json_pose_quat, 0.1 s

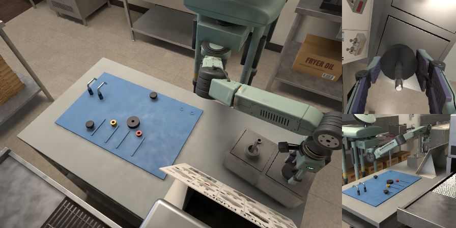R 607 441 1055, 0 0 -100, -98 -22 0, 56. Base. Camera 1031 275 1774, -49 -33 -81, -50 86 -5
{"arm": {"position": [0.607, 0.441, 1.055], "rotation": [0.000, 0.781, -0.625, -0.001], "gripper": 0.056}, "base": [0.000, 0.000, 0.000]}

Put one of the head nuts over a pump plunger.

{"arm": {"position": [0.606, 0.440, 1.055], "rotation": [0.000, 0.780, -0.626, -0.001], "gripper": 0.047}}
